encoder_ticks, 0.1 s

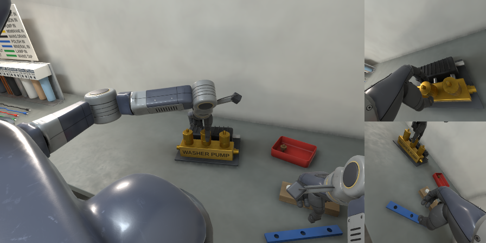R joints 83 60 -69 103 78 -80 -23, 446 -339 96, 0 0 -100, 84 54 0, 27, tips 15 26 124, 24 68 126, 6 68 125, -10 40 67, -21 39 60. L joints 1 85 -84 60 46 -97 95, 618 26 108, 0 0 -100, -77 -64 0, 40, tips 15 -19 124, 24 -73 125, 6 -75 126, -10 -41 56, -22 -42 51. Torso joints 588. Base. Camera -1 -334 594, 69 51 -51, 54 -84 -11
2997,2734,1257,3219,2932,1140,1789,27,15,26,124,24,68,126,6,68,125,-10,40,67,-21,39,60,2055,3017,1088,2726,2571,948,3134,40,15,-19,124,24,-73,125,6,-75,126,-10,-41,56,-22,-42,51,588,0,0,2048

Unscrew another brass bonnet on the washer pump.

2996,2735,1258,3218,2933,1140,1788,26,15,26,125,23,68,126,6,68,125,-10,40,67,-21,39,59,2173,3006,1087,2865,2584,1109,2898,42,15,-18,124,24,-74,125,6,-75,125,-10,-40,59,-22,-41,54,588,0,0,2048
